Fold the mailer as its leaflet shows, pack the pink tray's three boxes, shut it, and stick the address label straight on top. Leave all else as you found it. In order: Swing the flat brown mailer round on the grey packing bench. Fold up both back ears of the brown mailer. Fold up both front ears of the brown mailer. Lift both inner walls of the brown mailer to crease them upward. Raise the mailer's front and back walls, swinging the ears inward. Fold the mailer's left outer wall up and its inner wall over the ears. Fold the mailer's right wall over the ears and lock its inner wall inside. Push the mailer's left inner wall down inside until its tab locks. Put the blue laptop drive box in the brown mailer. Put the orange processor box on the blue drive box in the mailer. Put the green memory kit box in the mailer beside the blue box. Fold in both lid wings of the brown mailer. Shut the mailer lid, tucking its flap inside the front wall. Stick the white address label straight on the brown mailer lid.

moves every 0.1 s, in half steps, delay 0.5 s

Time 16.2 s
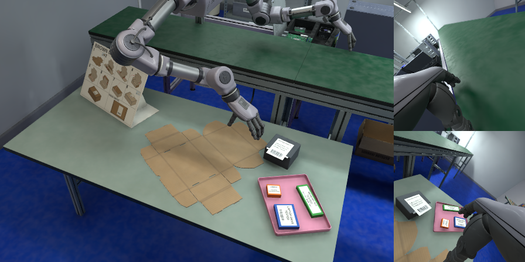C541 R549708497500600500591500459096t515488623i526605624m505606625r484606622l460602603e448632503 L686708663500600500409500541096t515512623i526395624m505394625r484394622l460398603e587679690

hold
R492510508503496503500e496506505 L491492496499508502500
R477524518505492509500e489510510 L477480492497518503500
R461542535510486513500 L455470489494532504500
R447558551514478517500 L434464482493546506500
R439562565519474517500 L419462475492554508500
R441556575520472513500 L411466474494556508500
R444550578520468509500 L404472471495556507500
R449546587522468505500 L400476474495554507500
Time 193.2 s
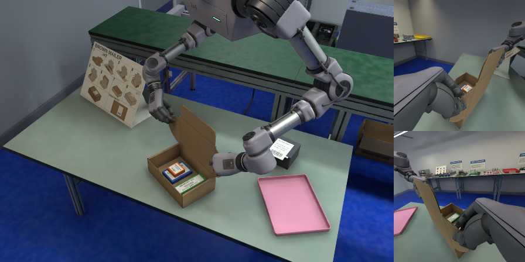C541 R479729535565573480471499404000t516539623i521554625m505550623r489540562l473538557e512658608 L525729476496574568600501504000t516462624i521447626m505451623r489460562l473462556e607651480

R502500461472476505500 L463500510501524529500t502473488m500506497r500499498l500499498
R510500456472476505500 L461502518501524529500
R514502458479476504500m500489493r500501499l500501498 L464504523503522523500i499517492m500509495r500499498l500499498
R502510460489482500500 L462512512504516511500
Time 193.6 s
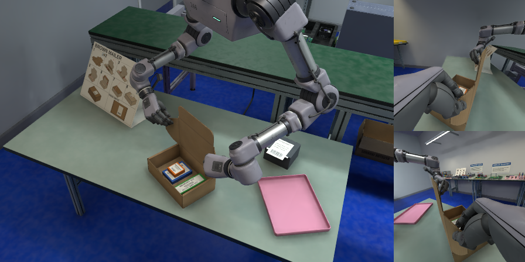C541 R476729530567574490498489401000t516538623i521553625m505548623r488541559l473538554e504665598 L520729474507574567597511477000t516463624i521448626m505453623r489460559l473462554e597659475

R483518464501490494500t505522491i499489495m500484490r500501499 L459520495505510498500i499516493m500512493r500499499l500499499
R472524468508496492500 L458526486506504492500
R472528470510498493500m500482488l500501500 L463530484505500489500
R475530474509502495500 L468532484504498491500m500514491r500499500
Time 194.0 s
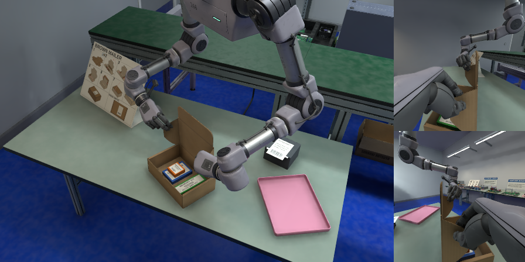C541 R477730522566574489517471406000t514540623i521551624m505553626r488542556l473539552e501668588 L513729477505575566587529460000t514463624i521450625m505449625r488459557l473461552e586664476

R476532476508504497500 L470534484503496493500
R477536479508506497500 L473538486502492495500
R478538481508510497500 L478540486501490494500
R480540485509512495500 L481542487501488492500
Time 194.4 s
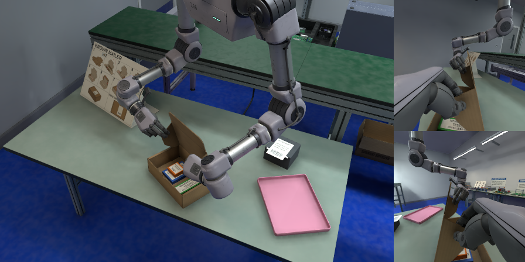C541 R472734516570571496521474406000t514540623i521551624m505554626r488543556l472539551e492671576 L506734473514572568586525456000t515462624i521449626m505448627r488458556l472460551e572669473

R480542485509512495500t504521491i499490495m500481487 L483544488504486491500
R483546488510512493500 L487548490505486489500t503474489m500515490
R485550489512512492500 L489550491505486489500
R489550491515512491500 L492550494506488487500
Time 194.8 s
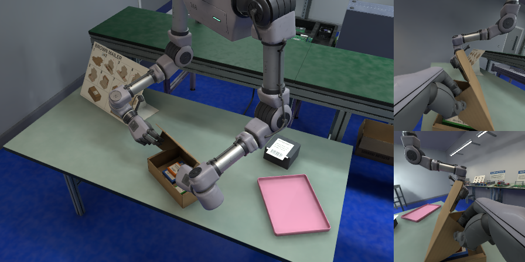C541 R467741513573568499517480404000t515540623i521551624m505554626r488543556l472540551e484672569 L500741469518569570589520459000t516462624i521449626m505448627r488457556l472460551e562671468

R492544494513512490500t503520492m500479485 L495546498508488486500
R495530496509508495500 L497532501
Rt503519493m500480486 L501514503498494499500t500474489i498520492m500516489
L502508505
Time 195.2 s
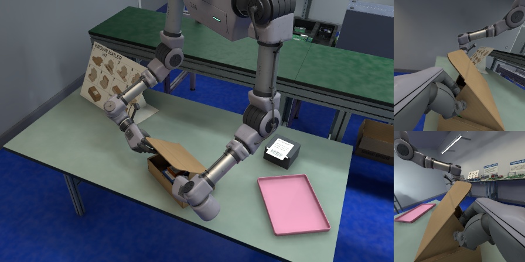C541 R463750511578563499509487401000t515540622i521552624m505554627r488543556l472540551e473671562 L497750465519563575593512466000t517463624i521448626m505447627r488457556l472460551e551671462

hold
R500504500t502514495i499492497m500484490 L502504505496496505500t500480492i499516494m500512492
R502492501495502507500t501505498i500497499m500494497 L506492507496498509500t500493498i500505499m500504498
R504478502492500508500t500499500i500501500m500501500 L508478508495498511500t500500499i500499500m500499500
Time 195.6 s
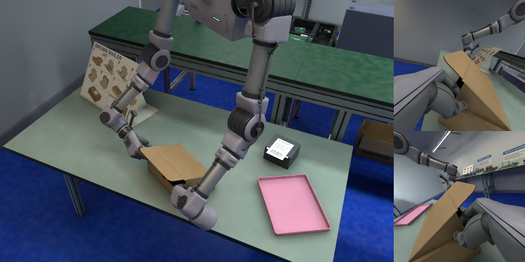C541 R462755510582557501505494400000t515540622i521553624m505555627r488543556l472540551e464668556 L497755465522557579595505470001t517463624i521446627m505447627r488457556l472460551e542669456

R507468505492498509500 L510468511495500511500t500501500
R509460508490496509500t500499500 L512460512494502513500i500499500m500499500
R516456514489492506500i500501500m500500499 L518458514496508514500t500499500i500496501m500499500
R520458515489490506500t500497500i500502500m500502499 L520458515498510514500t501501500i501494501m500497500
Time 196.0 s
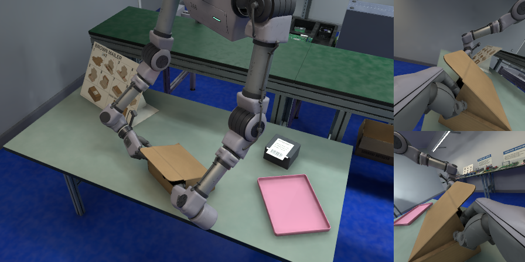C541 R462754510581558500505493400000t515540623i521553624m505555627r488543556l472540551e466669557 L497754465521559578595506469002t517464624i521446627m505447627r488457556l472460551e544670458

R509460508491492505500t501492501i501508500m500507498r500499503l500499502 L510460507500508511500t501506500i501492498m500492499r500501503l500501502
R495462498495496502500t501485501i501511500m500513498r500499505l500499504 L497462497500504504500t500511500i501491499m500489499r500501505l500501504
R469464480498498499500t500485502i501513501m500513499r500499505l500499504 L473466477t499512500i501491498m500488499r500501505l501502505
R454468471t499486501i501513501m500512500r500499506l500499505 L462468462t498511500i501489499m500489499r500501505l500501505
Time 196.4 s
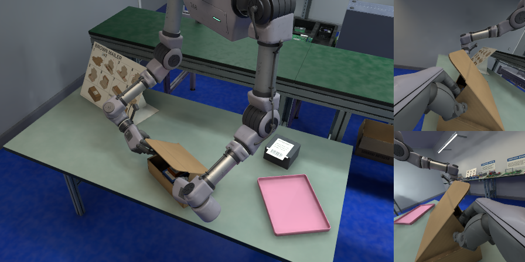C541 R464746512578563500511486401003t515538623i521555625m505557628r488543556l472540551e477671566 L499746467519563575593513465006t516466624i521444627m505446627r488457556l472460551e556671465

R449476491t499488501i501512501m500510500r500499505l500499504 L480476452t499510500i501490499m500489499r500501505l500501504
R451484522t500488500i501512500m500510500r500499505l500499504 L510484448t499511500i501489499m500489499r500502504l500500503
R450492554i501509500m500508500l500499502 L540492439t500512500i501489500m500489500r500501503
R445496565t500496500 L549496432t500512500i501489500m500489500
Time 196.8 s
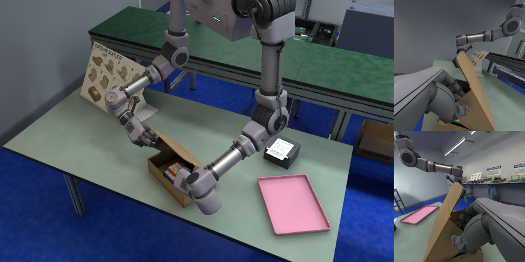C541 R463737511576565500515483403026t516525624i522565625m505568625r488542560l473539554e480672568 L498737466519565574591517462025t516475624i522435626m505435626r488458560l473462555e560671465

R463498545 L534496452t500512500i501489500m500489500
R486498516t500501500 L512498483t500511500i501489500m500489500
Lt500511500i501489500m500489500
R500500500 Lt500511499i501489500m500489500
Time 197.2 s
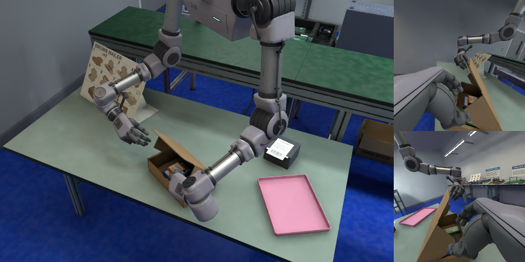C541 R452733515576565500515483403053t515512625i523580626m505580626r489540566l473538559e471671571 L499733454519565574591517462051t515488624i523422625m505422625r489460565l473462559e560669456

Lt500510499i501491500m500489500
Li501490499m500489500
B501500504
B503499512
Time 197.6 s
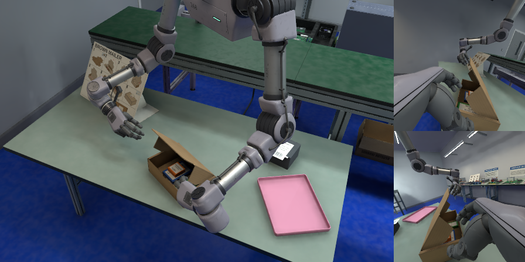C541 R447733521576565500515482403056t515511625i524582626m505582626r489540566l473538559e467669575 L504733448519565574591517462079t515502624i525408626m505408625r489460566l473462559e563667451

B505498520
B507497528
B509497535
B511496543
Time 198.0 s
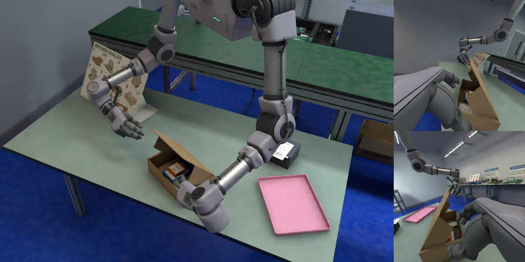C541 R447733521576565500515483403056t515511625i524582626m505582626r489540566l473538559e467669574 L504733448519565574591517462096t515512623i526395625m505395625r489460566l473462559e563667451

B513496549
B514496555
B516495560
B517495566
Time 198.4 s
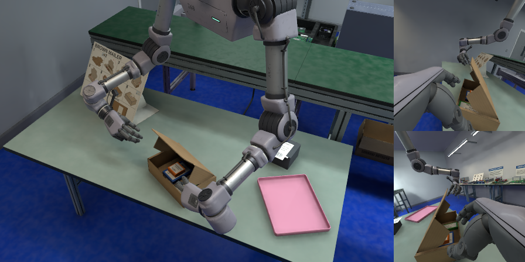C541 R444733513576565507523483404056t515511625i524582626m505582626r489540566l473538559e460669568 L507733445513565575594517470096t515512623i526394624m505394625r489460566l473462559e566667454

B518495570
B520494575
B520494576
B521494580
